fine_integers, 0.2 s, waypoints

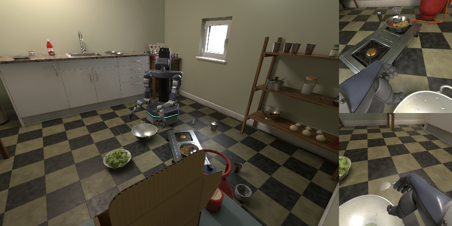R 528 -303 232, 46 23 -85, 17 -97 -17, 50, tips 15 14 124, 21 79 125, 4 80 125, -13 80 122, -28 82 109. L 586 77 213, 36 -37 -86, -33 -91 25, 50, tips 15 -14 124, 21 -79 126, 4 -80 125, -13 -80 122, -28 -82 109. Base. Camera 2266 421 1241, -89 -12 -44, -15 99 3
52816,-30295,23209,-28322,-1761,-7303,5020,1507,1402,12436,2080,7888,12528,388,7957,12510,-1257,7956,12184,-2789,8155,10933,58599,7687,21349,27197,-3851,6096,4994,1470,-1441,12439,2117,-7916,12564,409,-7954,12544,-1253,-7966,12155,-2759,-8191,10925,0,0,0

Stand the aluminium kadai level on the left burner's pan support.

53312,-30707,21934,-27876,80,-6968,5025,1515,1411,12438,2077,7894,12526,377,7988,12501,-1254,7963,12181,-2784,8173,10931,59054,5383,21286,27021,-3470,5952,5006,1478,-1417,12439,2114,-7923,12562,412,-7960,12540,-1250,-7980,12155,-2759,-8138,10908,0,5,1
